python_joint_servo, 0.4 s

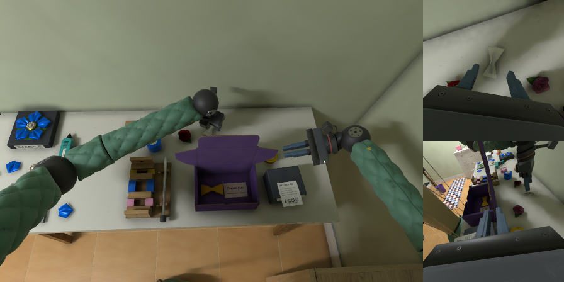R joints 38 56 -56 89 -47 74 -96, 700 -300 957, -23 90 -38, 97 25 0, 13. L joints 41 17 -57 85 -146 85 36, 820 -18 837, 22 -6 -97, -26 -96 0, 62. Torso joints 851. Base. Camera 248 -122 1786, 46 8 -88, 21 -98 2
right.servo_j([0.671, 0.979, -0.972, 1.551, -0.812, 1.290, -1.682])
right.gripper.move(0.013)
left.servo_j([0.717, 0.295, -0.990, 1.484, -2.542, 1.492, 0.620])
left.gripper.move(0.062)
torso.move(0.851)
base.move(0.000, 0.000, 0.000)

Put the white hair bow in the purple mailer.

left.servo_j([0.720, 0.264, -1.003, 1.379, -2.536, 1.439, 0.589])
left.gripper.move(0.065)
